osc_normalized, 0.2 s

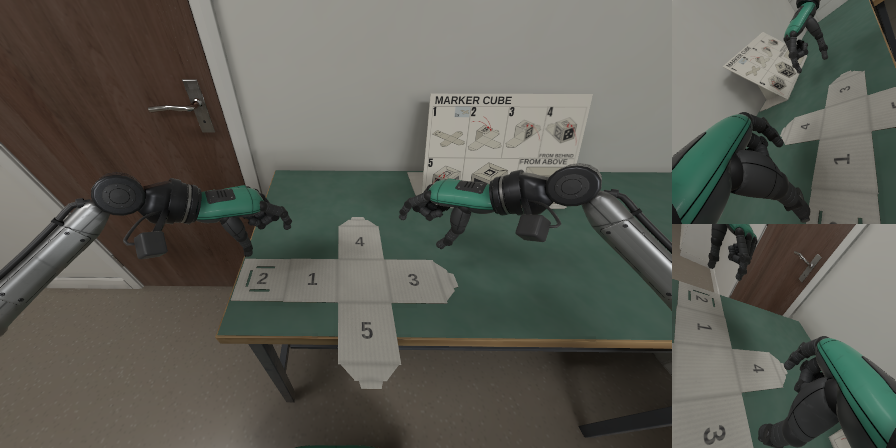R 501 -169 923, 14 25 -96, 59 76 28, 50, tips 15 2 124, 16 90 124, 6 43 75, -10 40 66, -21 39 60. L 480 129 920, 14 -29 -95, -47 82 -32, 51, tips 15 0 125, 15 -87 122, 6 -44 74, -10 -40 66, -21 -39 60. Base. Head 0 34. Camera 163 0 1258, 72 0 -69, 0 -100 0

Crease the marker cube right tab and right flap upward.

[0.010, 0.032, -0.052, -0.052, 0.088, -0.199, 0.22, 0.001, 0.043, -0.065, 0.000, -0.053, -0.072, 0.000, 0.000, 0.000, 0.000, 0.000, 0.000, 0.000, 0.000, 0.000, -0.075, -0.143, -0.059, 0.052, 0.028, 0.071, 0.11, 0.000, 0.000, 0.000, 0.007, 0.052, -0.064, 0.000, 0.000, 0.000, 0.000, 0.000, 0.000, 0.000, 0.000, 0.000, 0.000, 0.000, 0.000, 0.000, 0.000]
